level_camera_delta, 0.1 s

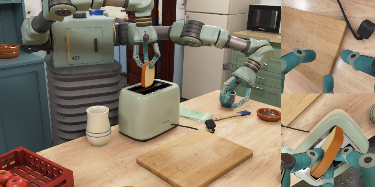R 26 290 1155, 9 100 -4, -88 9 46, 12, tips 0 -15 146, 12 7 145, -12 7 145. L 350 432 1155, -56 78 -26, -1 31 95, 43, tips 0 30 147, 26 -15 146, -26 -15 147. Camera 590, 0 33 94, 100 -1 0

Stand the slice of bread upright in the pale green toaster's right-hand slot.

R493506563504521506499t500500500i500500500m500500500 L500500500500500500501t500500500i500500500m500500500
